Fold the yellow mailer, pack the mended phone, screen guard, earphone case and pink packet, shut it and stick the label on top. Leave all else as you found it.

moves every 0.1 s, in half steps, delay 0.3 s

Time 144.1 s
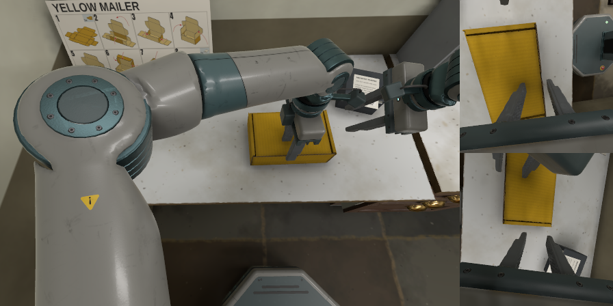C568 R576628325483593531504469595045e654528264 L536638308501599490507490401046e464548273

R529498510549512484500 L466482525502452504500
R531500510549512486500e493550519 L466484525502450504496
R533502507551510488500e502574520 L468486523502450504500
R533504509551508488497e514598519 L468486525504450502496
R533510509551506490500e513604517 L468486525504452502500
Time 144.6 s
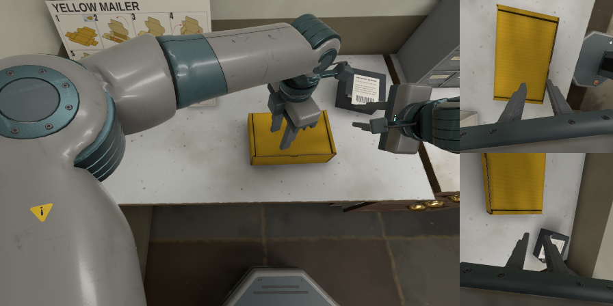C568 R582627326500580559507441580033e652529265 L529631313502600492535492407045e459543271

R535514511554504492500e517614513 L468486525504452502500
R535518511554502494500e524632504 L466486523502450502500
R535520511554502494500e528638498 L466486523502450504497e496496498
R535526511554500494500e529646488 L468486525502450504500e496496496
R533530515554500494500e527652480 L468486525502450504500e498494496
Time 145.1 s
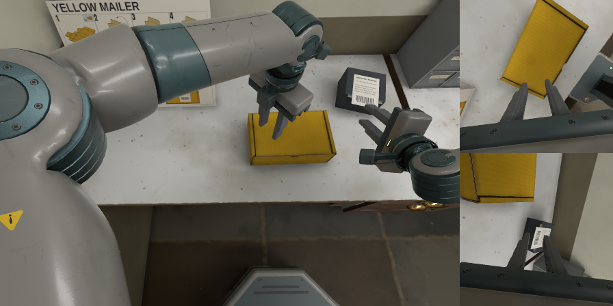C568 R588629329509556583505417556030e654545268 L522628318503600494565494424040e456540269

R530542524554500494500e520660472 L468484525502450502500
R524552528550500494500e509660467 L468486523502452502497
R516544521538500495500e502620474 L468486523502452502500
R509528511 L468486523504452504500
L466486525504450504500
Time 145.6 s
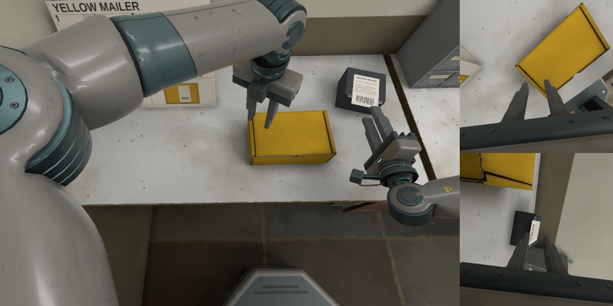C568 R594634332510523597503403523030e659573266 L516626323502600497587496450037e454538268

L466484525504450504496
L466486523502450502500
L470486522502454502500
L477490516502466502500
hold
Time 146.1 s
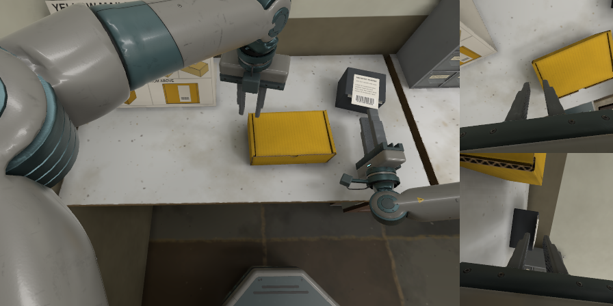C568 R596639335511507599501400507030e660588263 L510624328501600499598498478029e453536267

hold
hold
hold
hold
R502500520500500500495
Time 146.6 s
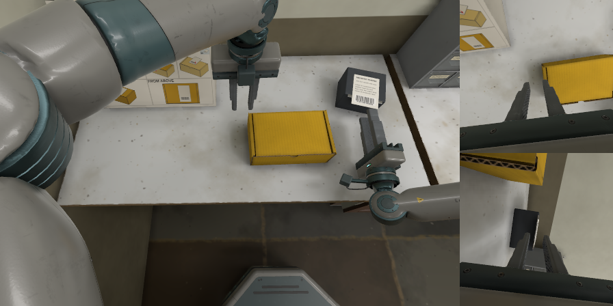C568 R597640335511507599501400507030e660588263 L505622331500600500600500503030e452535267

R505500540500500500490
R506500558
R507500562
R506500546e489494507
hold
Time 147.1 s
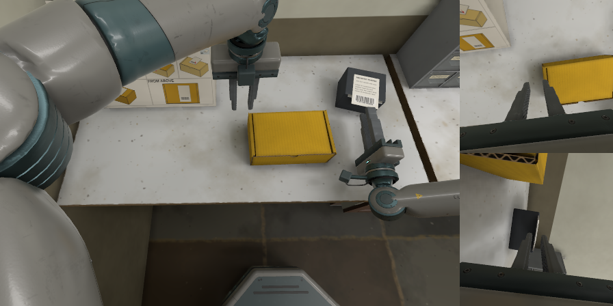C568 R597640339511507599500400507020e660588263 L505622331500600500600500503030e452535267

R501498508
hold
hold
R500498498500500500480
hold
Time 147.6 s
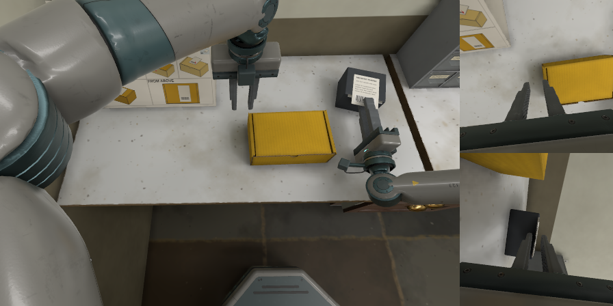C568 R598640346511507599501400507020e658587264 L505622331500600500600500503030e452535267

hold
hold
hold
hold
R481476467
R459452439
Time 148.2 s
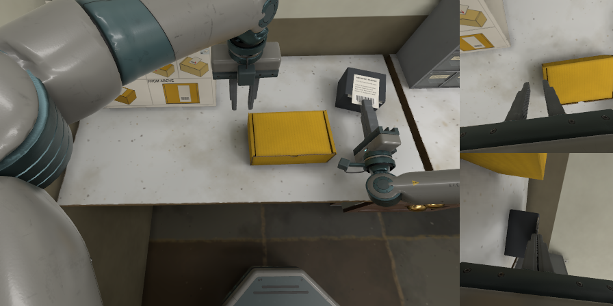C568 R598640346511507599501400507000e658587264 L505622331500600500600500503030e452535267

R431432417500494500500e479478516
R417426418502488500500
R422440422502474500500
R432460419504462500500 L506500500
R445478406504456500500e550504474 L540504499e535504515
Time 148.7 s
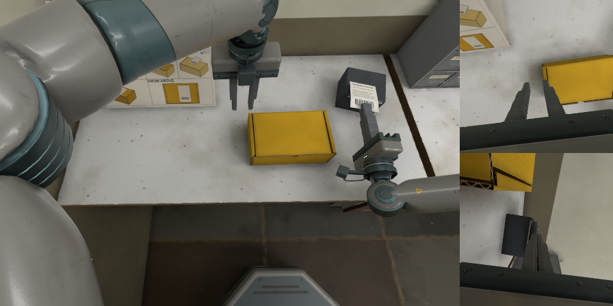C568 R591634338509507599501400507000e658585265 L505622331500600500600500503030e452535267

R446488394504458500500e548520470 L580508500e566506525
R433496391502468500500e513540483 L612514499e591510533
R414502402e473570494 L626516498e601516534
R391506434 L628520500e607520532
R373512466 L626522500
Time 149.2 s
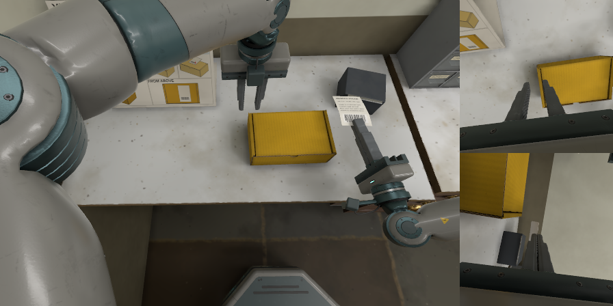C568 R578627320485506599499400506000e662583263 L512623332500600500600500503030e456535268

R361512489 L624530496
R363514499e370548528 L616538493
R398510500e401530520 L584532491
L548518494
hold
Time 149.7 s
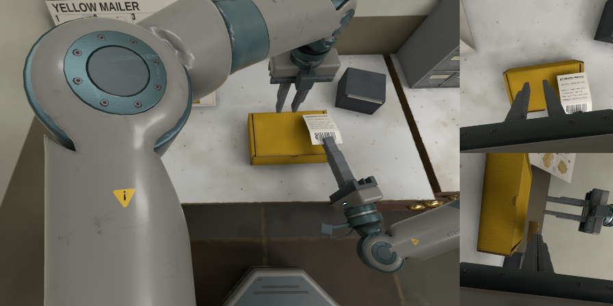C568 R556630311480506598499400505000e649596265 L537628332500600500600500503030e476538274

hold
hold
hold
R498508500 L498518498
R498516502500498500500 L496534498
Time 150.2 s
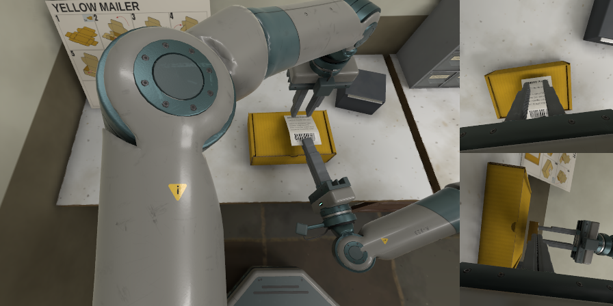C568 R546631311480505598499400505000e636600268 L545631331500600500600500503030e484541276

R498526502 L496534498
R498528504
R498528502
R496526500500498500500 L500502498
R498518500 L500512498
L500526498
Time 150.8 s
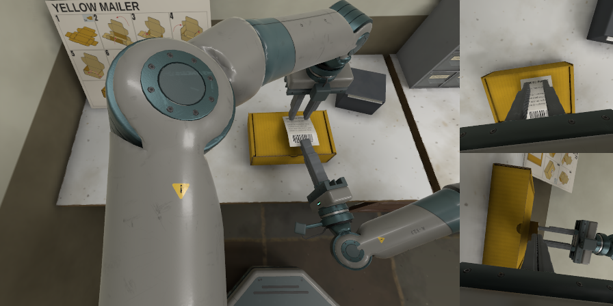C568 R546634312479505598499400505000e636601267 L545636331500600500600500503030e484544276

L500532498e510522503
R500500498 L500530496
L500518496
hold
hold
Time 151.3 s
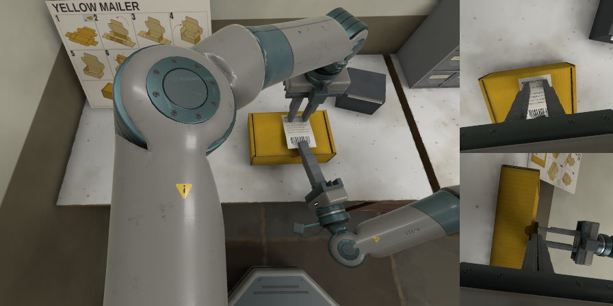C568 R545638312478505597499400505000e636603266 L545639332500600500600500503030e484547276

R500496498502500500510 L500514498498500500500
R501496492e496496502 L500522498
R509494465e502502498
R521492436500500500514e519524484
R545484430e555542464
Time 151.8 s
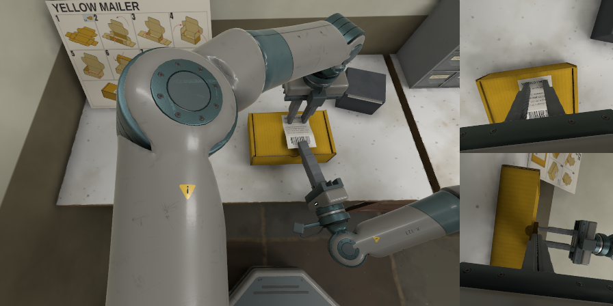C568 R545638312478505597499400505002e636604266 L545641331500600501600500503029e485547276

R573484434498500500517e583536455 L500520496
R595472455 L500502496
R610476467498502498517 L498484494
R607460482e610460469 L499480462
R605456484500500500516e610450465 L501482432
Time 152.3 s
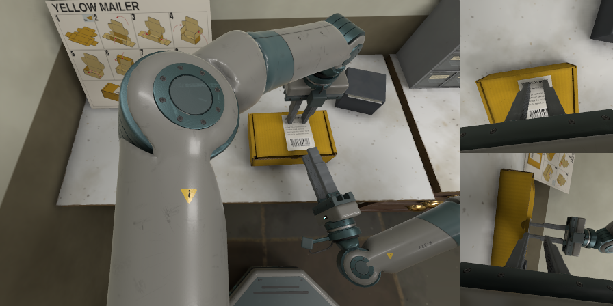C568 R548634304478503597500400503034e642607263 L545641331500600501600500503029e485548277

R605454482e609442461 L501494430
R599456482 L498510452
R571468488 L500526478
R542482495 L500532494
L498526498
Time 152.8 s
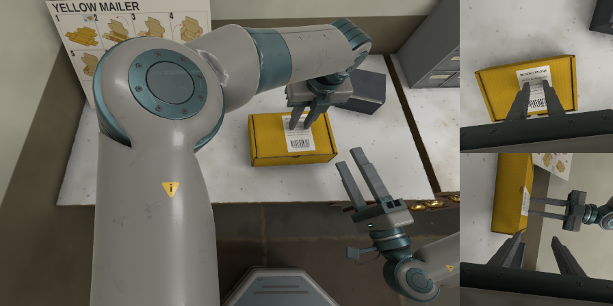C568 R571628299478505597499400505070e664601256 L546639324500600500600500503030e481543276

L496518498
L496500498e506496500
L497482492e502486498
L497476460e485472493
L499478430e477468492
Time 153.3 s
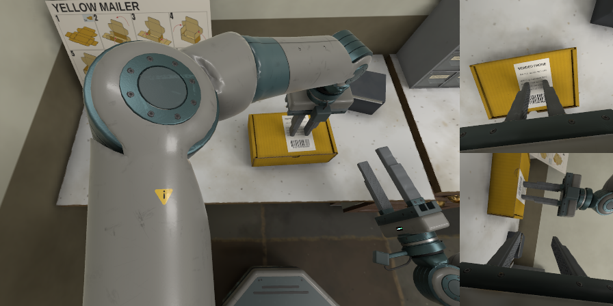C568 R580624297478505597499400505070e674596251 L546641322500600501600500503030e480544276

L501492430
L500512454
L500528480
L500534494
L498526498
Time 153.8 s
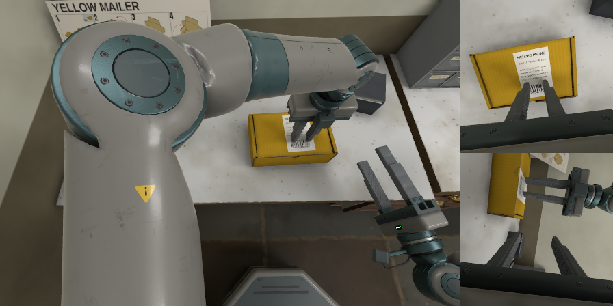C568 R581624297478505597499400505070e674596251 L546639315500600500600500503030e477539274

hold
hold
hold
hold
hold
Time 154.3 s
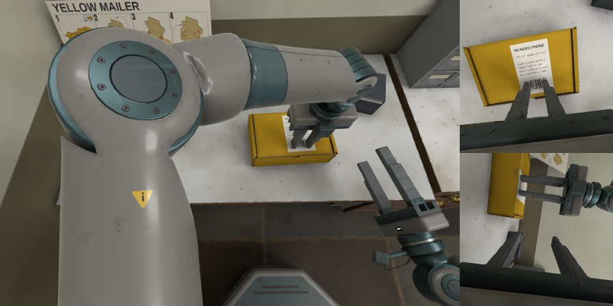C568 R580624297478505597499400505070e674596251 L546641312500600501600500503030e477541275

R498500502
R498500504
hold
hold
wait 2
L498490498
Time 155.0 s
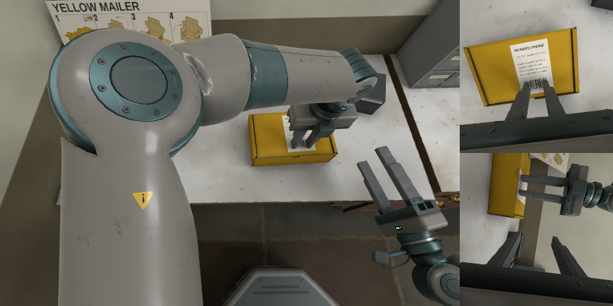C568 R580625297478505597499400505070e673596251 L546641312500600501600500503030e477541275

L492464499498500500508
L462446501
L426436504500500500512e438462481
L396442506e416466474
L382450507500500500508e409472471
L379454511e407478467
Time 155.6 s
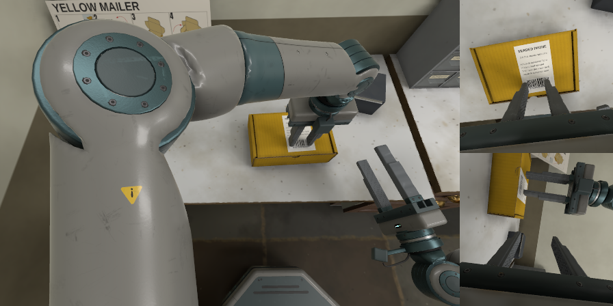C568 R581625298478505597500400505070e674596251 L543637313500600500600500503046e475539274

L377454512500500500508e409482465
L379454511e411486463
L378454509500500500508e415486461
L378454509e421488460
L384456509
